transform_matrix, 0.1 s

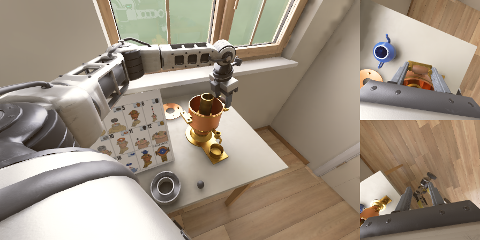R 319 -320 364, 0 0 -100, -73 -68 0, 42. L 578 213 181, 25 -11 -96, -41 -91 0, 57. Base. Head 40 45. Camera 101 52 524, 54 46 -70, 65 -76 0
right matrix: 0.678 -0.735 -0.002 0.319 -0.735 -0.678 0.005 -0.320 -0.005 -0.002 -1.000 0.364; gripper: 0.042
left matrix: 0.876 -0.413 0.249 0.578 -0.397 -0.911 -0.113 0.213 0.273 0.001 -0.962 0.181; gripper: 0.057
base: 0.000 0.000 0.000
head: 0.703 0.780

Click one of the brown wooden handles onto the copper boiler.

right matrix: 0.678 -0.735 -0.003 0.320 -0.735 -0.678 0.004 -0.320 -0.005 0.000 -1.000 0.364
left matrix: 0.882 -0.413 0.226 0.575 -0.400 -0.911 -0.105 0.216 0.249 0.002 -0.968 0.167; gripper: 0.047
